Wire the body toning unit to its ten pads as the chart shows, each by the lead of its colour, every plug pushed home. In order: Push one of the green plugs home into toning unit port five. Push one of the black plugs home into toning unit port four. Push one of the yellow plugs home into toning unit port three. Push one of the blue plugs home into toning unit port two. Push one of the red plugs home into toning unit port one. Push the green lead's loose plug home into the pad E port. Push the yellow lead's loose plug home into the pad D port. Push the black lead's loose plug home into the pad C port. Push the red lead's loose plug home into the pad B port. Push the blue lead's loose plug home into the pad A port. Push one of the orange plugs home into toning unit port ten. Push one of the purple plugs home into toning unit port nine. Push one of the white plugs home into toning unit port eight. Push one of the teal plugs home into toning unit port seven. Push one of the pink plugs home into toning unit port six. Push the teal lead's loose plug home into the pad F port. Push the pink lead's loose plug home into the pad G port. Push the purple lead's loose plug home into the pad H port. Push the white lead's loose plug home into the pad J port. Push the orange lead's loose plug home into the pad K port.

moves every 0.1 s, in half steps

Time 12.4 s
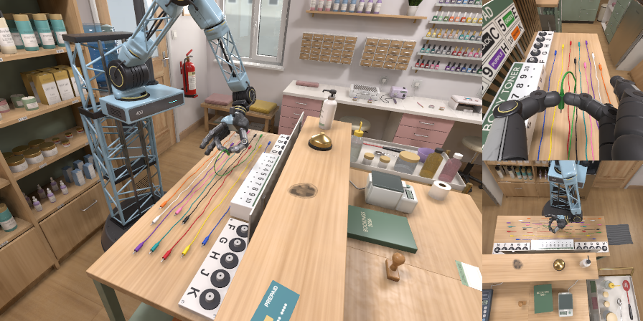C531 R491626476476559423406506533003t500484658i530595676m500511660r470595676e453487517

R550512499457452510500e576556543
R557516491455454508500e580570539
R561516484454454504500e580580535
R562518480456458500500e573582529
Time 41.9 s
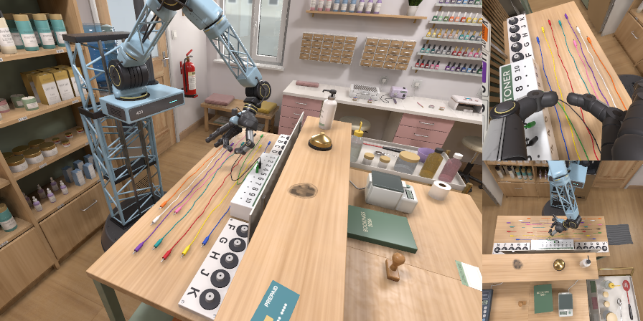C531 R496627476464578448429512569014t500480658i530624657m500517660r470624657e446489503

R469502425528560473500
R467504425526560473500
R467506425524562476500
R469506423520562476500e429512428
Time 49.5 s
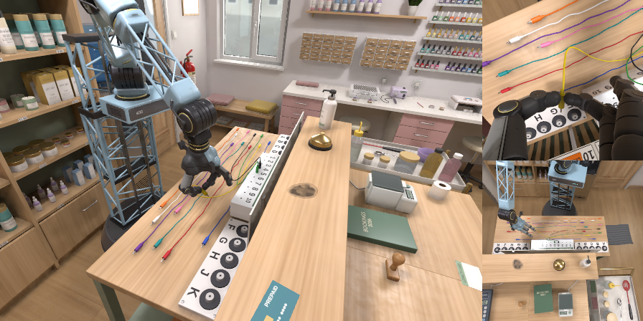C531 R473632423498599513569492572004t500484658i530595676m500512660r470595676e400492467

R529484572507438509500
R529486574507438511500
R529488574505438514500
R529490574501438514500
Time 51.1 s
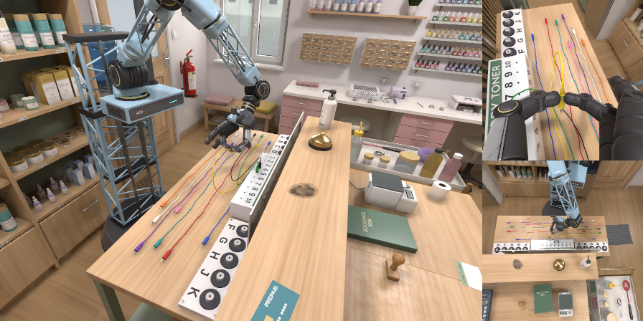C531 R493627481461576447422503562004t500484658i530595676m500512660r470595676e447489502

R530506557468448519500e573526567
R535508549465448517500e573530569
R538510541463450516500e573538569
R545512528459452512500e575548567
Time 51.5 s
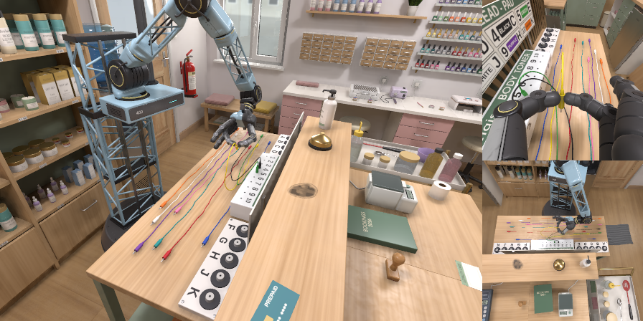C531 R501627493480553418403501524004t500484658i530595676m500512660r470595676e461495516

R551514511456452506500e572556562
R560516494454454502500e571566554
R566520478452454499500e571580548
R568526476455458496500e564582540
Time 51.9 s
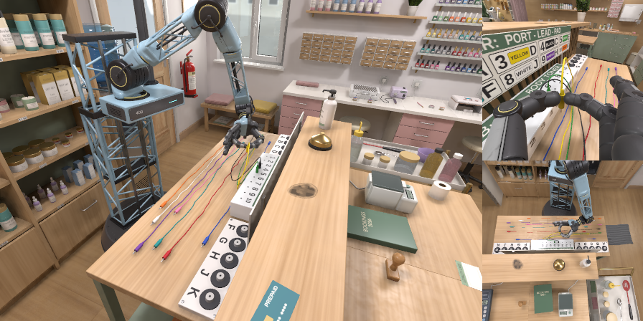C531 R513629493505528404400500495004t500484658i530595676m500512660r470595676e476508528

R565530484465466495500e555580533
R554530495476476496500e543568526
R542530502486486497500e532554519
R529526507e521538512
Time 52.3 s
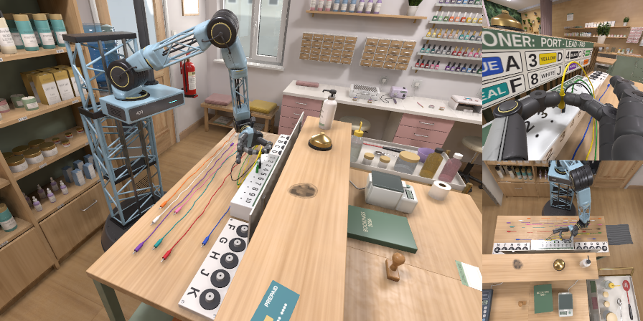C531 R526634491526506404404499474004t500484658i530595676m500512660r470595676e485522534

R519518506e513524507
R512512503e506514503
Re502508502
R500502500
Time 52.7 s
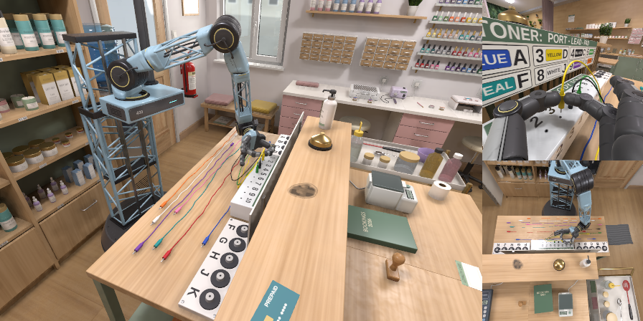C531 R530638492527504404404499473004t500484658i530595676m500512660r470595676e487525535

hold
hold
hold
R498502502t500512493i500502499m500481489r500502499
R499504506498500500500t500516490m500476484r500501500
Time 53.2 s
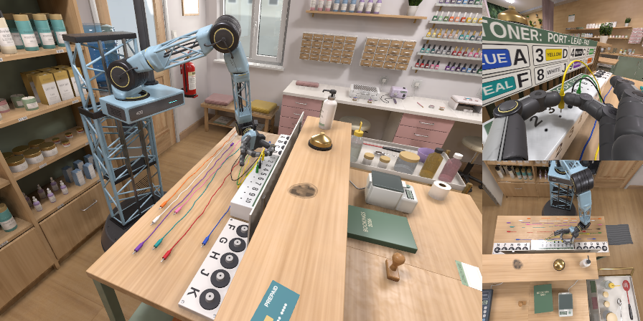C531 R530638492527505404404499473004t500484658i530595676m500512660r470596676e487525535

R497506508498500498500i500501500
R499506508t500517489i500499500m500475483r500499501
R498506502
R500508496
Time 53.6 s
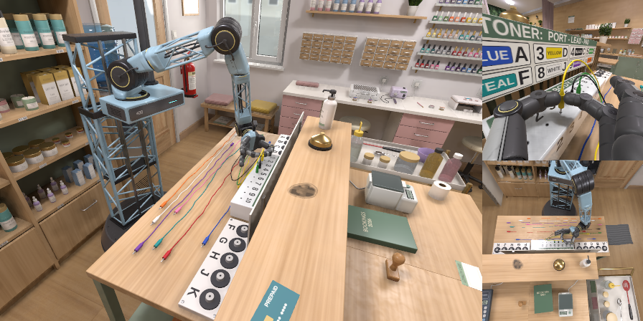C531 R530640494527504404404500473004t500485659i530594676m500512660r470596676e488527536

R501508494
R501508494
R500506496
R500506498
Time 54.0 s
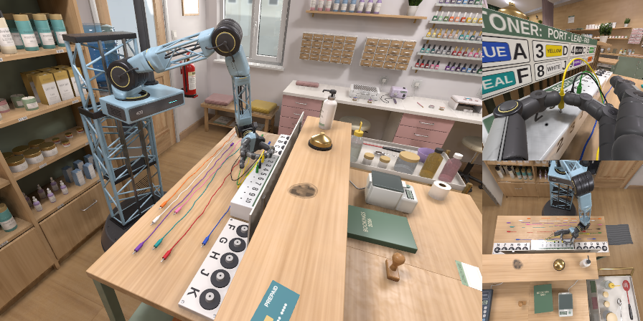C531 R530641493527503404404500473004t500485659i530594676m500512660r470595676e488529536

R498506504
R499508508
R499510506
R498510504
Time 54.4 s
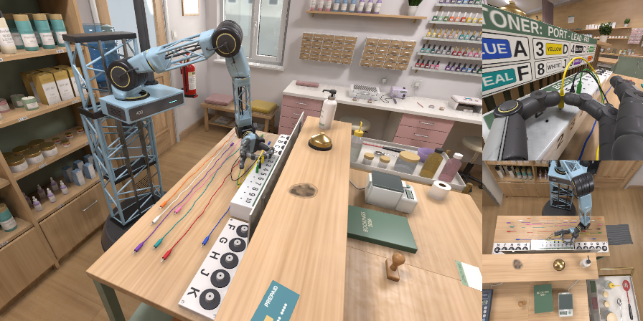C531 R530642493527503404404500473003t500485659i530594676m500511660r470595676e489530536

hold
hold
hold
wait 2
R500508502e501508494
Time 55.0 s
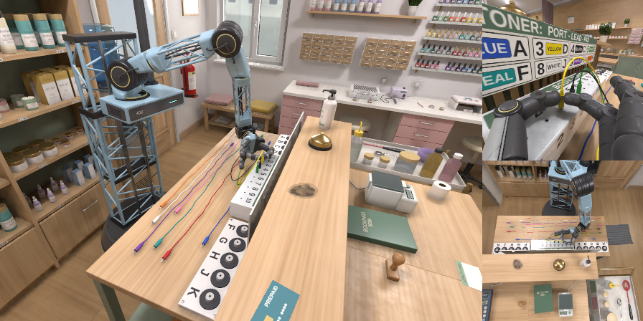C531 R530642493527503404404500473003t500485659i530594676m500511660r470595676e489530536

R500514502
R498518502
R498520502
R500520502
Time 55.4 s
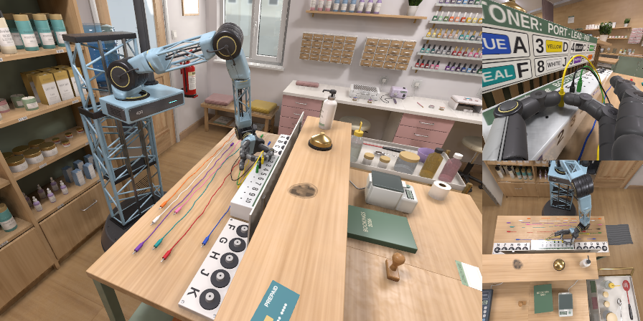C531 R530644493527503404404500473003t500485659i530594676m500511660r470595676e489532536

R500518500
R498516502
R498516502
hold
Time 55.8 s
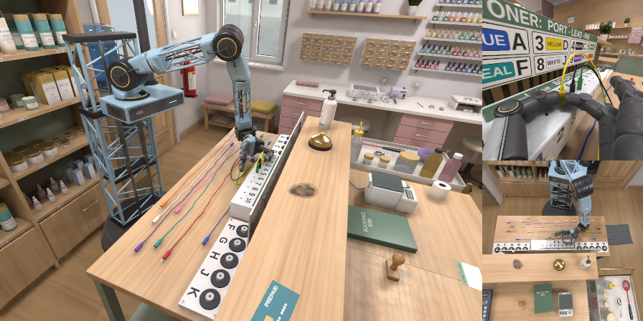C531 R530646493527503404404500473003t500485659i530594676m500511661r470595676e490533536

hold
hold
R500504502t500509494m500487493
R500498502t500500501m500499500
R500496502t500499500m500501500
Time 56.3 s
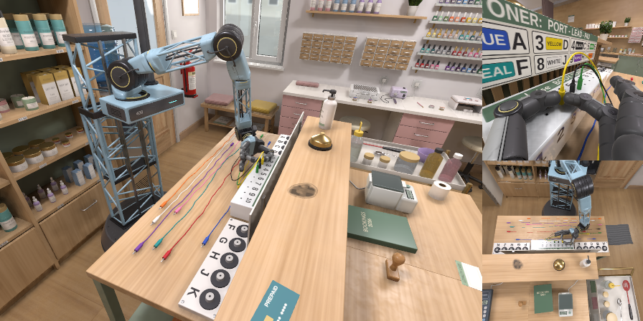C531 R530646493527504404404500473004t500484659i530594676m500511661r470595676e490533536

Rt500499500
Rt500498500m500501500
Rt500498500i500506498m500502500r500505497
Rt500495499i500517491m500506500r500517491
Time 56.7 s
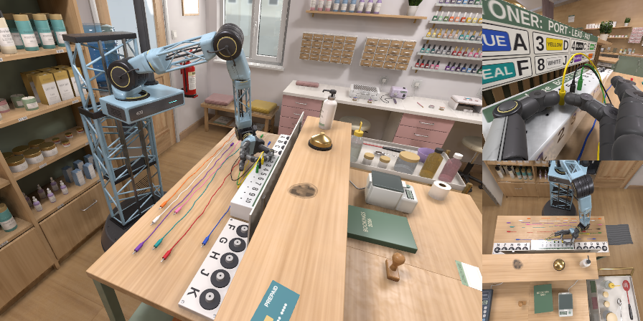C531 R530645494527504404404500473007t500483659i530598674m500513661r470598675e490533536

Ri500520489r500520488
Rt500497499i500519488r500519487
Ri500514490r500511491
R498500500i500508493m500501499r500511491
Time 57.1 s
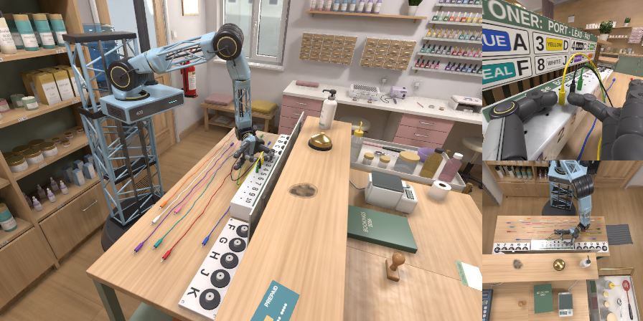C531 R530645494527504404404500473015t500479658i530621660m500518661r470617664e490533536

R497496508i500505496r500508493
R494488519i500503497r500505496e500486526
R489480531502502500500i500505496r500503497e498470546
R480472540508506501500
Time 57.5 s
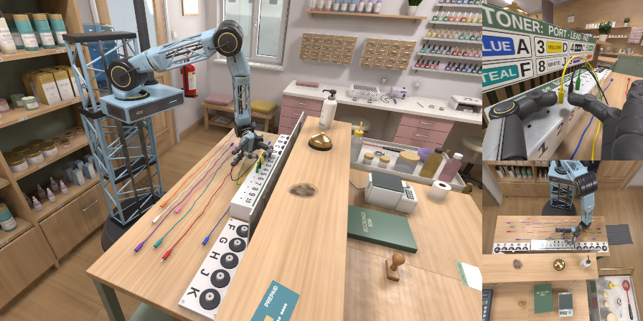C531 R528642498527505404404500473016t500479658i530623658m500518660r470624658e490530541

R462458544522518504500i500503497
R444446541537530507500
R436444526547540504500
R440452508550546499500t500501500m500499500e421396431
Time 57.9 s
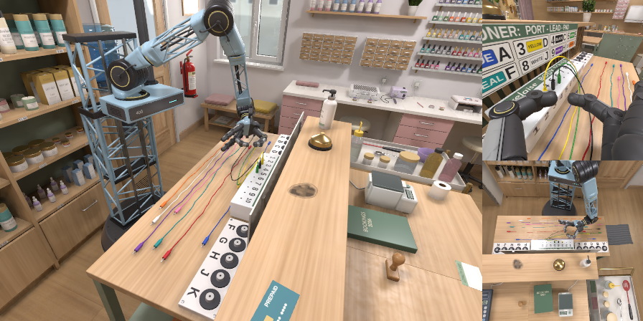C531 R516633505506530405400502494016t500479658i530625657m500519660r470625657e480511539

R450464485550552493500t500502499i500499501m500498499r500499501e422416417
R459474468547554488500t500501500i500500501m500499500r500501500
R465484453543556484500t500502499i500499501m500498499r500499501
R469490445539558482500t500500501i500499500m500500501r500499500
